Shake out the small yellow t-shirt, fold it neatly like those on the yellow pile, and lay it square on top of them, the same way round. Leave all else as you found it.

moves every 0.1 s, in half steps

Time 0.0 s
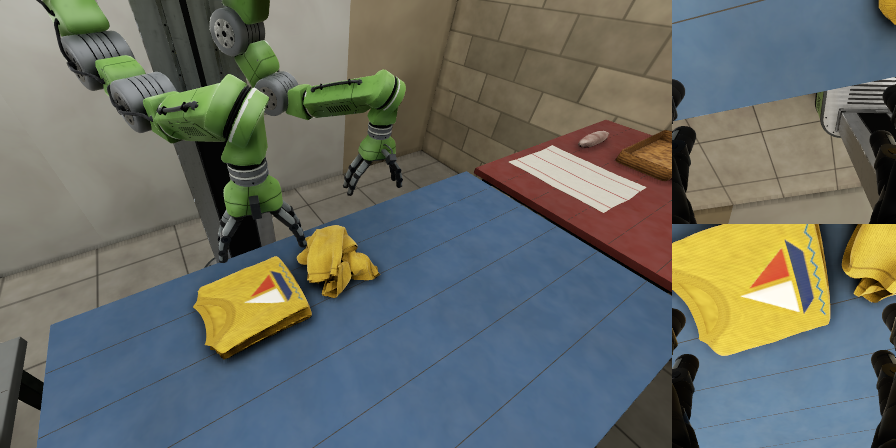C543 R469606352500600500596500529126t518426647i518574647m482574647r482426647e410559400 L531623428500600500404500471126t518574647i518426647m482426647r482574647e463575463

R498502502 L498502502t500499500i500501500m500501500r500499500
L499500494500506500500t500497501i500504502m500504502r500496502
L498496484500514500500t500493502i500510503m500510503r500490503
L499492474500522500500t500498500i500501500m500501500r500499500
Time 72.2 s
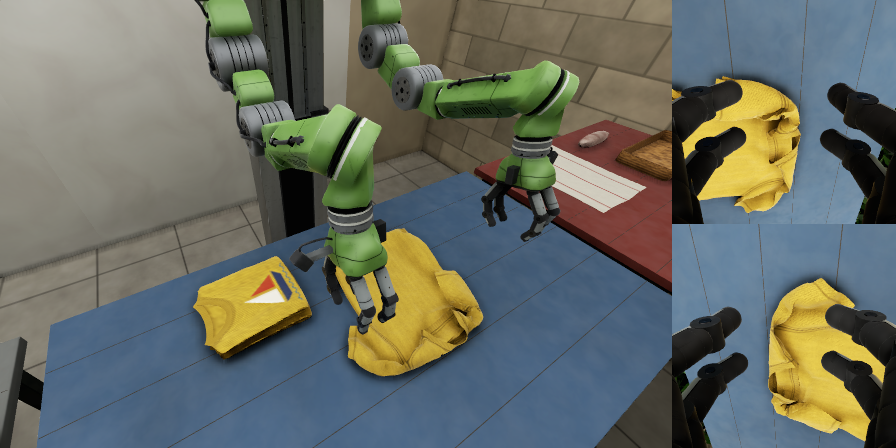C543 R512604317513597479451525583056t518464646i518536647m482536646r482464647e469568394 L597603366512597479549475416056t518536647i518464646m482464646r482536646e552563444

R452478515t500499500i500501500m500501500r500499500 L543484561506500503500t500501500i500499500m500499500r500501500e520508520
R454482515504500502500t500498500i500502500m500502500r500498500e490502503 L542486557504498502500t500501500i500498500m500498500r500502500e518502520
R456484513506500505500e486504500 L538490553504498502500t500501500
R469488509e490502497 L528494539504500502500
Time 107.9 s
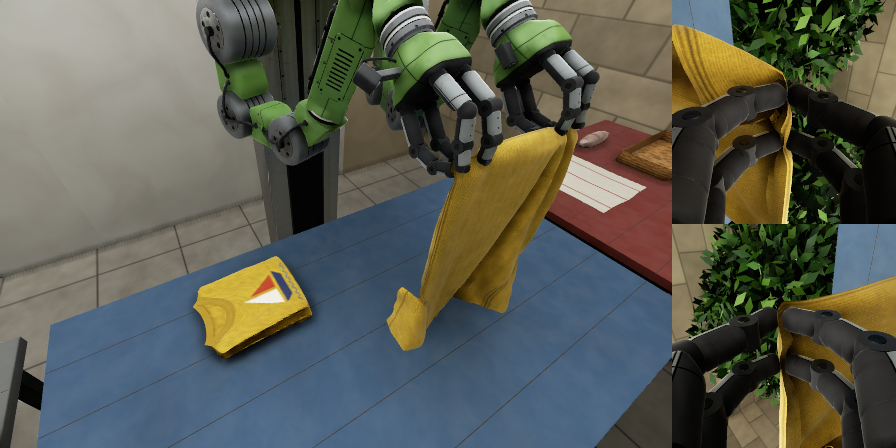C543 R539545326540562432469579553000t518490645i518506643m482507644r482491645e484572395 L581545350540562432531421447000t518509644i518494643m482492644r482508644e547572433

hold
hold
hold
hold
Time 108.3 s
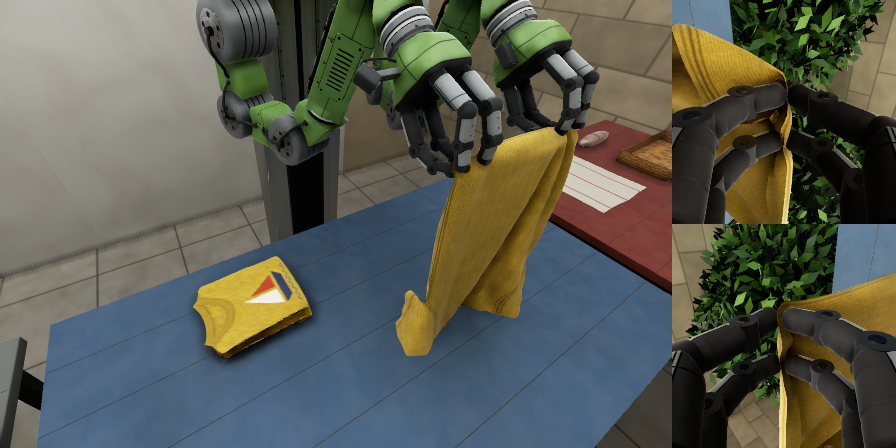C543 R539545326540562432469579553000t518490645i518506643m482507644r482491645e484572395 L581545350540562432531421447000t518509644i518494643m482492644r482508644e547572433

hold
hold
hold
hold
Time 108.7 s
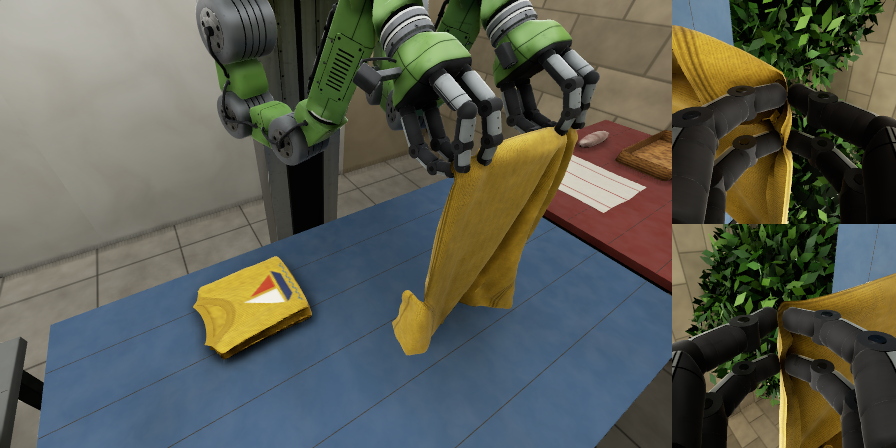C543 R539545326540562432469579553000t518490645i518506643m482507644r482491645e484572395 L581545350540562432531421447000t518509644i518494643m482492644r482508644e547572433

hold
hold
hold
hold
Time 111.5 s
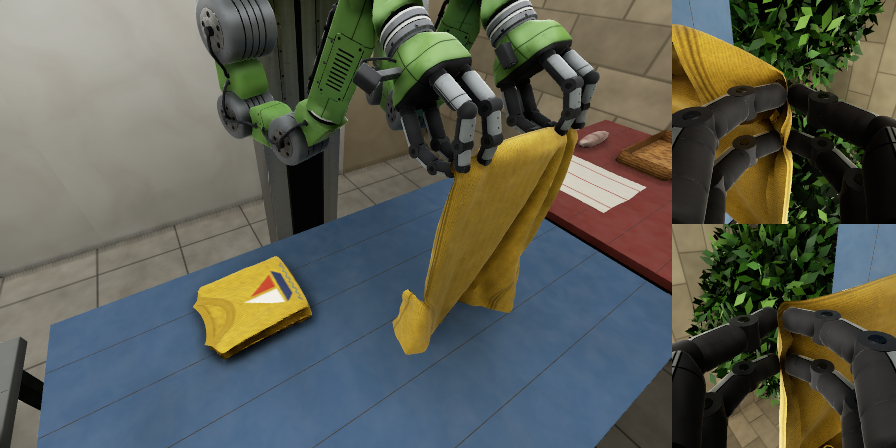C543 R539545326540562432469579553000t518490645i518506643m482507644r482491645e484572395 L581545350540562432531421447000t518509644i518494643m482492644r482508644e547572433

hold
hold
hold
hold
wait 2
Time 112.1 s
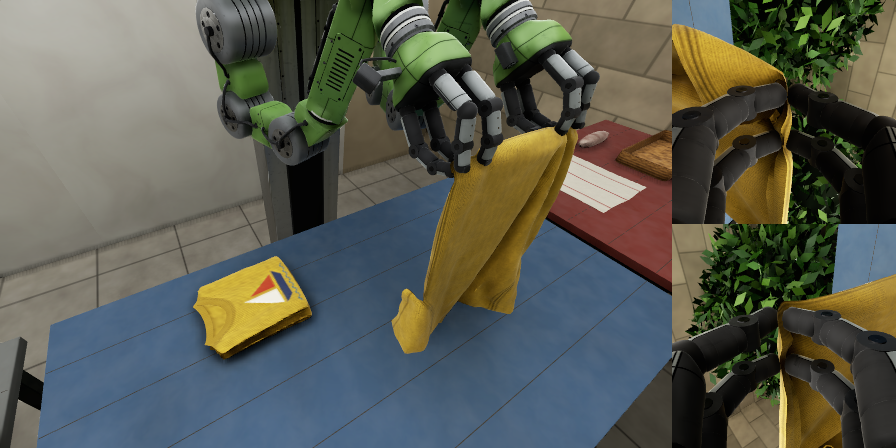C543 R539545326540562432469579553000t518490645i518506643m482507644r482491645e484572395 L581545350540562432531421447000t518509644i518494643m482492644r482508644e547572433

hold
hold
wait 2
R500500498 L500502500
R508500485498500500500 L508502485498500498500
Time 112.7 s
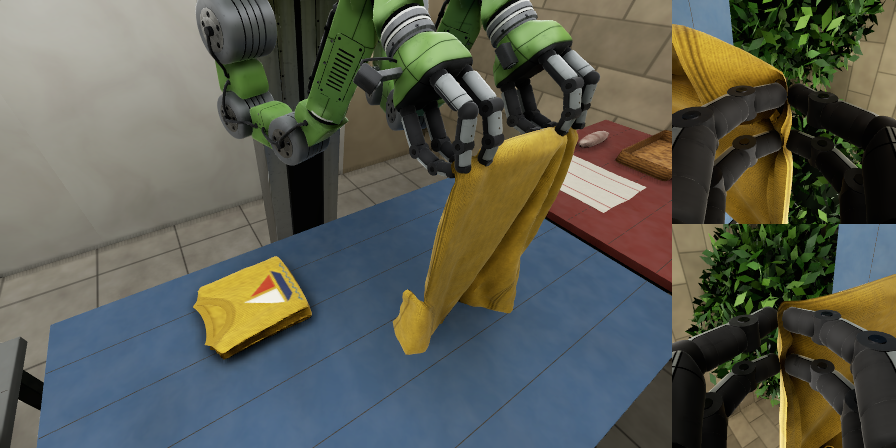C543 R540545325540562432469579553000t518490645i518506643m482507644r482491645e484572394 L581545350540561432531421447000t518509644i518494643m482492644r482508644e547572433

R514502467496500498500 L516502468496500498500
R519502458494500497500 L519502458496500498500
R519502456 L519502456496500498500
R519502460496500498500 L519502460494500497500
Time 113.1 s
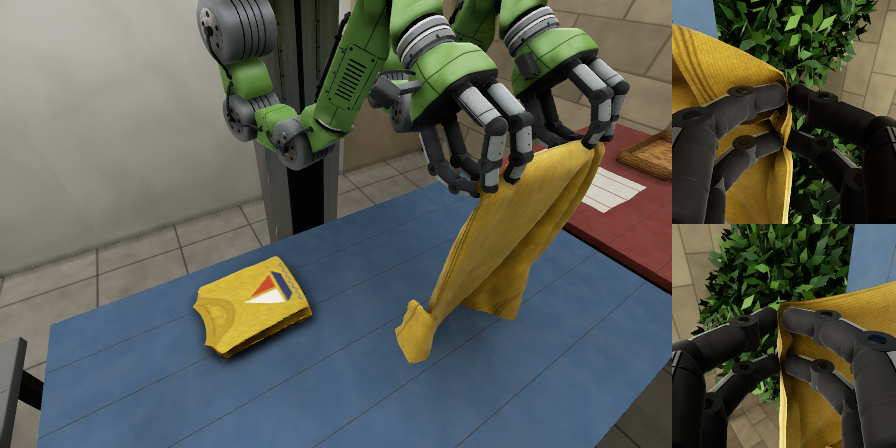C543 R544545316541560431470580551000t518490645i518506643m482507644r482491645e487572390 L586545340541559431530420449000t518509644i518494643m482492644r482508644e549571428

R518502462 L518502462
R516504462496500498500 L518502462
R517504460 L519504460
R519506460 L519506460498500498500
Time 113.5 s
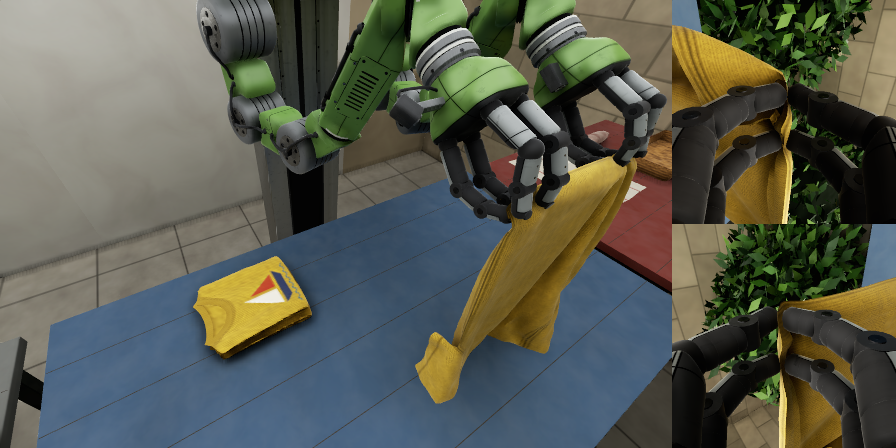C543 R548546308541558430470581550000t518490645i518506643m482507644r482491645e489571385 L589546332541558430530419450000t518509644i518494643m482492644r482508644e552569423

R518504462 L516506462
R516506464 L516506464
R516508464 L518506464498500500500
R518520464500500500500 L518520464500500502500
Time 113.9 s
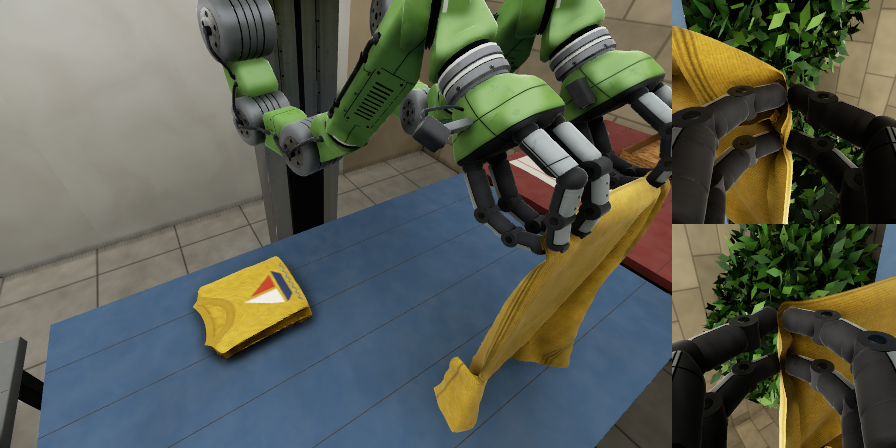C543 R552548298541558430470581550000t518490645i518506643m482507644r482491645e492569380 L594548322541558430529419450000t518509644i518494643m482492644r482508644e554567419

R516534466504500502500 L516534466502500502500
R508538481506500503500 L508538481504500502500
R498536502506500503500 L498536502506500503500
R485534526506500503500 L485532526506500505500
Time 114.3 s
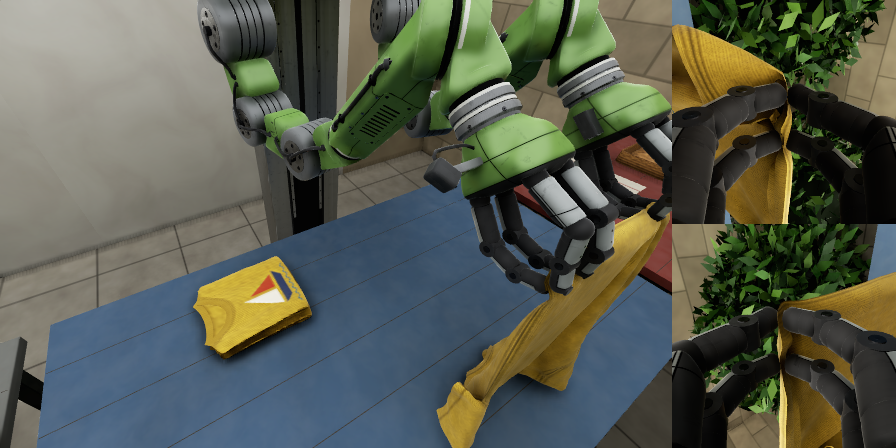C543 R554556295540562432469578554000t518490645i518506643m482507644r482491645e492570378 L595556319540562432531421447000t518509644i518494643m482492644r482508644e555568417

R475528545506500503500 L475528545506500505500
R470528555506500505500 L470530555508500503500
R470530555506500505500 L470532555507500505500
R474534549507500505500 L472534549507500505500
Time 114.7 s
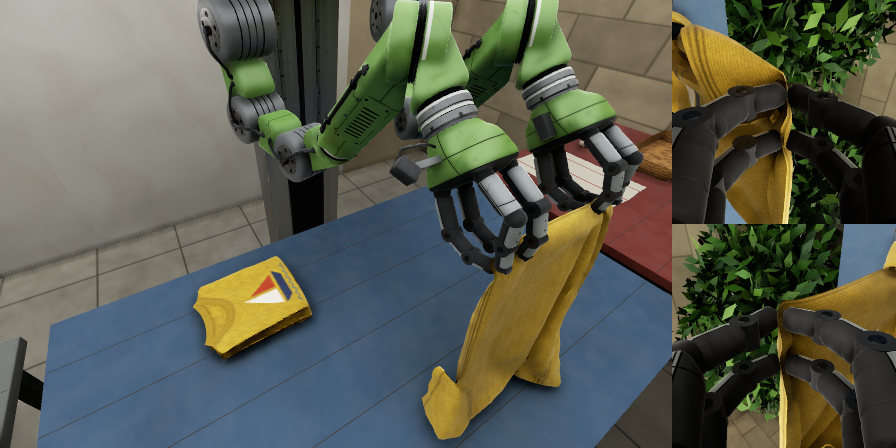C543 R548561304538565435467576556000t518490645i518506643m482507644r482491645e488576385 L590561329538565435533424444000t518509644i518494643m482492644r482508644e552573424

R477538546509500505500 L477536546509500505500
R479542544509500505500 L479540544509500505500
R481542542509500505500 L481542542509500505500
R483542542511500507500 L481542542509500505500
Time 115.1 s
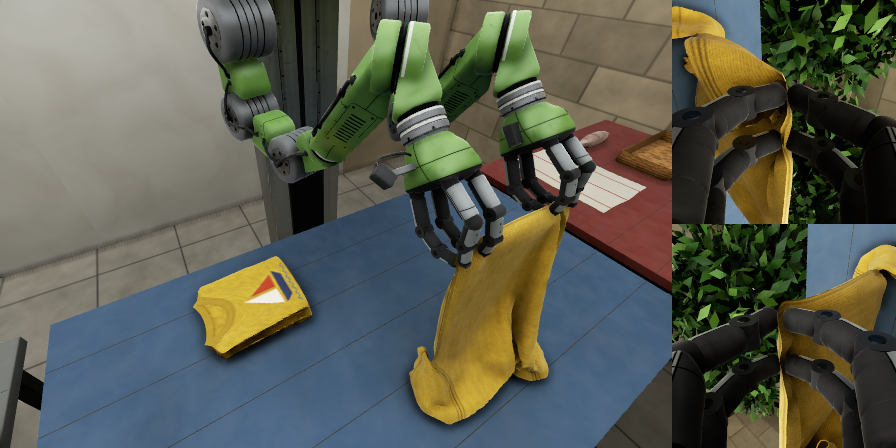C543 R543571315536571440464570562000t518490645i518506643m482507644r482491644e483581391 L585571340536571440536430438000t518509644i518494643m482492644r482508644e549578432

R481544542511500507500 L481544542511500507500
R481544542509500505500 L481544542511500507500
R483542544509500505500 L483544544509500505500
R483542544509500507500 L483542544509500505500e492522531
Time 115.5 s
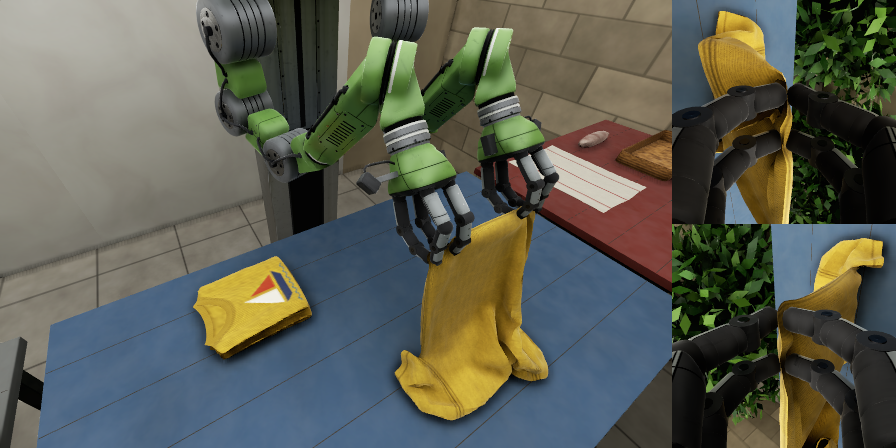C543 R539580324533577445461564566000t518490645i518506643m482507644r482491644e479584397 L581580349532577445539436434000t518509644i518494643m482492644r482508644e547582439

R483542544509500505500 L483540544509500505500
R483542544509500505500 L483542544509500505500
R483542544509500505500 L483542544509500505500
R483542544507500505500 L485542545509500505500
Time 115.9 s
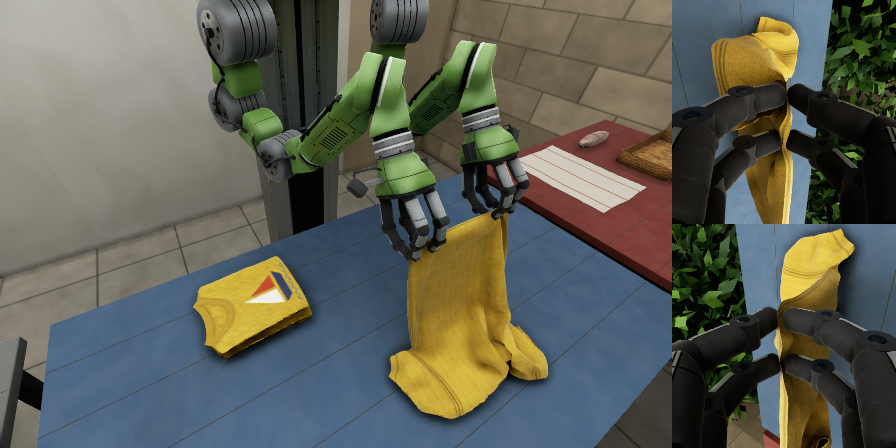C543 R536589333530581450459558570000t518490645i518506643m482507644r482491644e474588403 L578589358529581450541442430000t518509644i518494643m482492644r482508644e545586447

R485542545507500505500 L485540543507500505500
R485540545509500505500 L485540543507500505500
R485540543509500505500 L485540545509500505500
R485540543509500507500 L485540545509498505500
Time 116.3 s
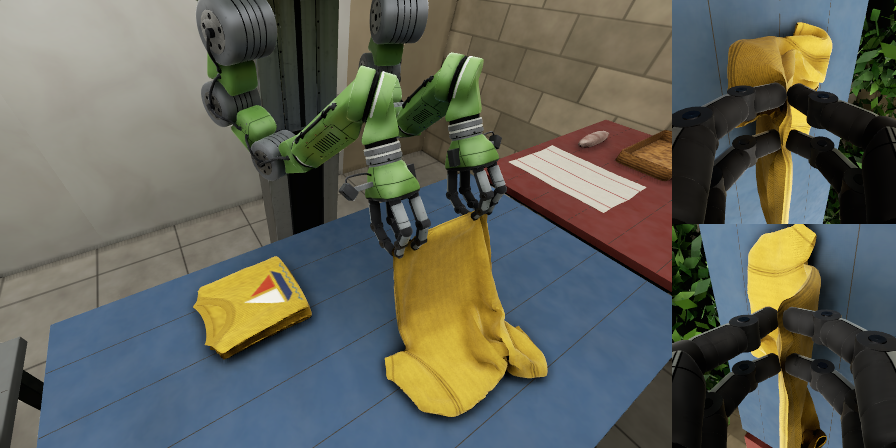C543 R533598343527585455457552574000t518490645i518506643m482507644r482491644e469591409 L574598368527585455543448426000t518509644i518494643m482492644r482508644e543589456

R483540542509500507500 L483540542509498505500
R483538542509500505500 L483540542509500505500
R483538544509500505500 L483538542509500505500
R483538542509500505500 L483536542509500507500
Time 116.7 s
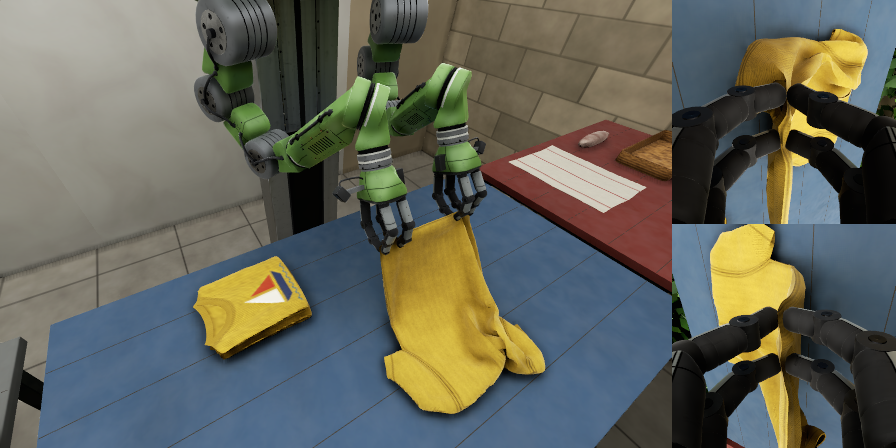C543 R529606352523589461455546577000t518491645i518507643m482507644r482491644e464594414 L571606377524589461545454424000t518509644i518494644m482492644r482508644e541591464

R483538540509500505500 L483536542509500507500
R483536540509500505500 L483536542509500505500m500534477
R483534540509500505500 L483534540509500505500
R483532540509500505500m500466477e474498519 L483534540509500505500
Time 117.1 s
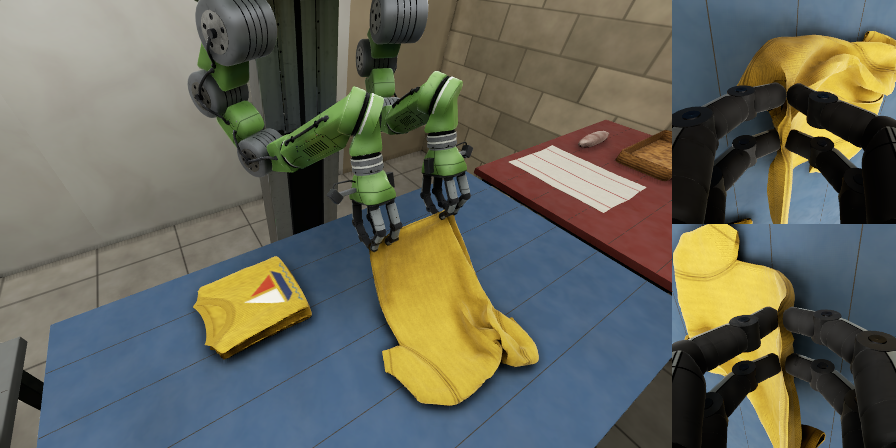C543 R525613361520592467454539580000t518491645i518507643m482507644r482491644e459595418 L567613386520592467547461421000t518509644i518494644m482492644r482508644e539592472

R483532540509500507500 L483534540509500505500
R483532540509500507500 L484532538509500505500
R484532538509500505500 L484530536509500507500
R484530536509500505500 L484528536509500507500
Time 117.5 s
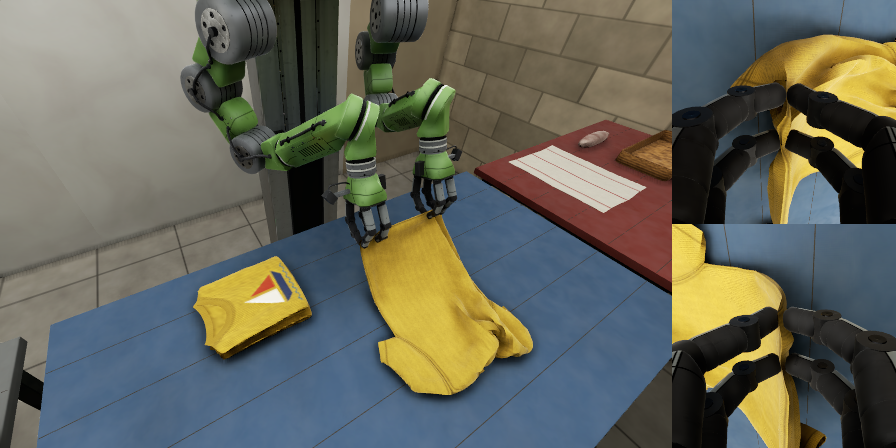C543 R522619369516595472452532582000t518491645i518507643m482507644r482491644e453595421 L564619393516595472548468419000t518509644i518493644m482492644r482508644e537591479

R484528536509498505500 L484528536509500505500
R484528536509500505500 L484530536509500505500e495502524
R482528534509500505500 L484528536509500505500
R484526532509500505500 L484524534509500505500
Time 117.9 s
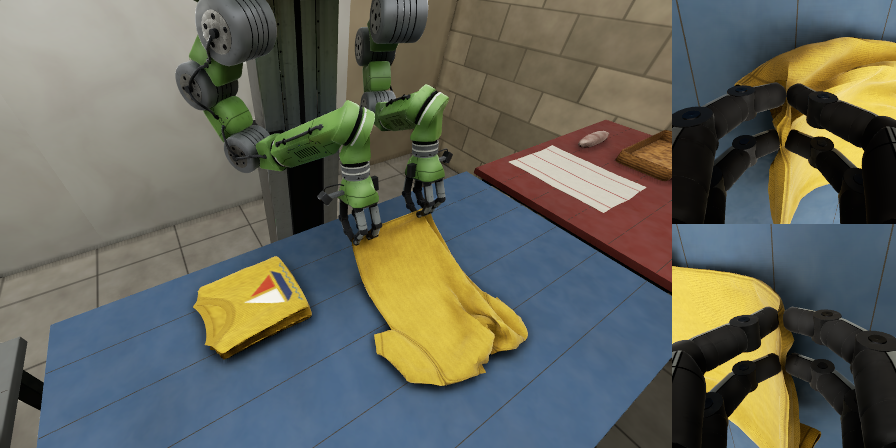C543 R518625377512597479451524584000t518491645i518507643m482507644r482491644e449596423 L560625402512597479550476417000t518509644i518493644m482492644r482507644e536591485

R484524532509500505500 L484524532509500505500
R486524531507500505500 L484524530509500505500
R487522529507500505500 L487522527507500505500
R492514517 L492514517
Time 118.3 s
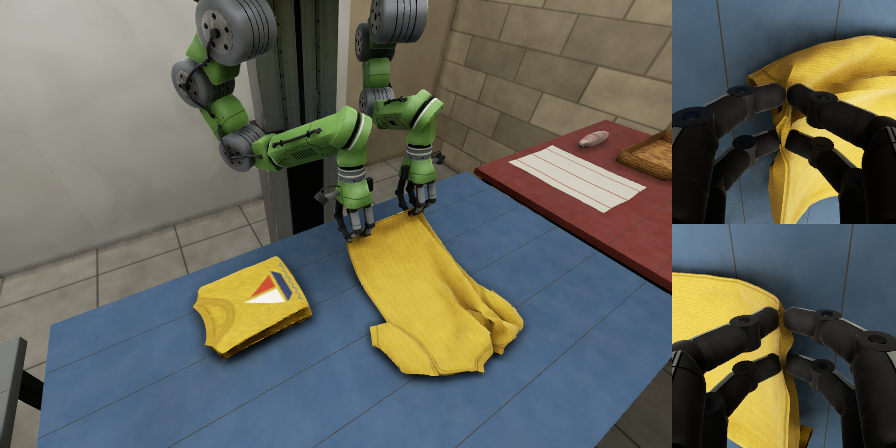C543 R515630384509598485450518585000t518491645i518507643m482507644r482491644e445596425 L557630409509598485550482415000t518509644i518493644m482492644r482507644e535590490

R497506506
hold
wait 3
R498500502 L500500502
hold
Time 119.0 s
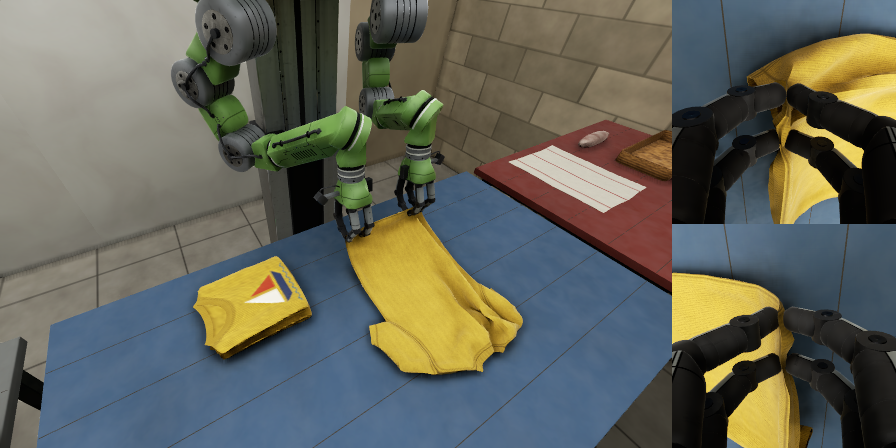C543 R515630384509598485450518585000t518491645i518507643m482507644r482491644e445596425 L557630409509598485550482415000t518509644i518493644m482492644r482507644e535590490

L500502502
hold
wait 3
R493512505502500502500 L493512505502500500500
R489520509504500502500 L489520509504500502500
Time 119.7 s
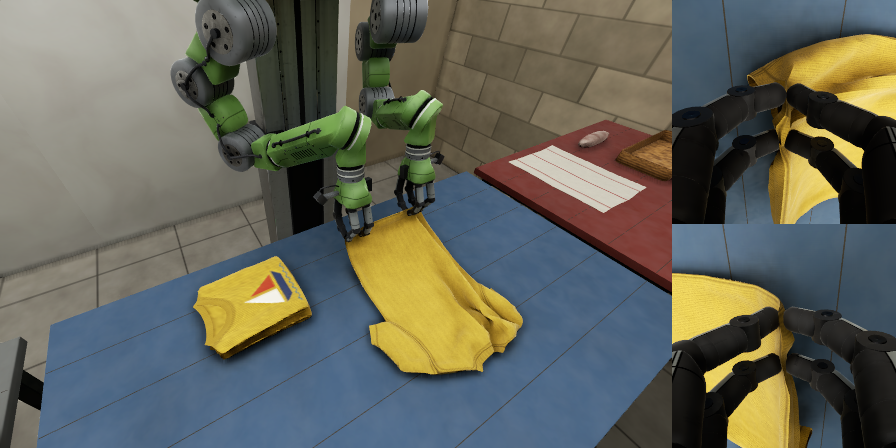C543 R515631385508599485450517585000t518491645i518507643m482507644r482491644e445596425 L556630410509599485550483415000t518509644i518493644m482492644r482507644e535590491

R485526510504500502500 L485526510504500502500
R483528510504500502500 L481528510504500502500
R479532510506500503500i500467478 L479530510504502502500
R477532509506500503500 L479532508506500505500
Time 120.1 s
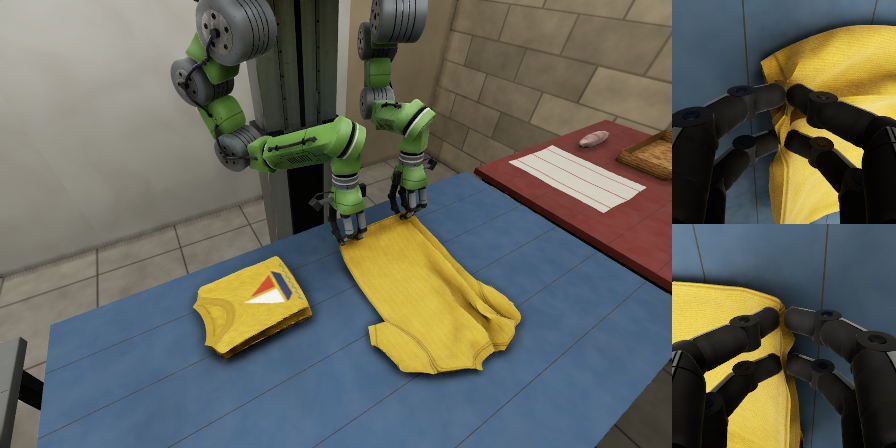C543 R511636387507599489450513585000t518491645i518507643m482507644r482491644e441597427 L553636412507599489550486415000t518509644i518493644m482492644r482507644e536591493

R475532507506500503500 L477532505506500505500
R473532505506500503500 L473532505506500503500
R472532501506500503500 L471532503506500503500
R470530499506500505500 L470530501504500504500
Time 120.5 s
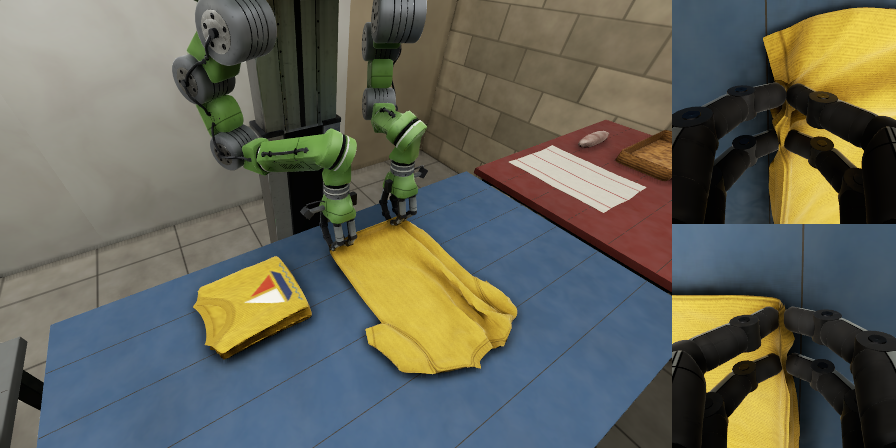C543 R505643388505600493449509586000t518491644i518507644m482507644r482491644e438598430 L547643413505600493551491414000t518509644i518493644m482492644r482507644e537592493

R468528498 L468528498504500504500
R468526498504500502500 L468526498506500503500
R468524498506500503500 L468522498506500503500i500534477
R470518499 L470518499504500504500
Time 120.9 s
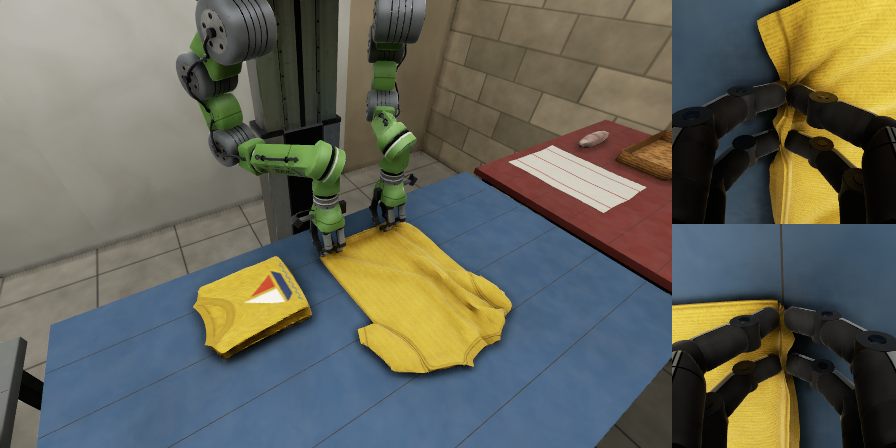C543 R498648388503600496449504586000t518491644i518507644m482507644r482491644e435598434 L540648413503600497551496414000t518509644i518493644m482492644r482507644e540592491

R472516499504500502500 L472514497504500504500
R476512499 L476512499
R486508500502500502500 L486508500
Le499536494
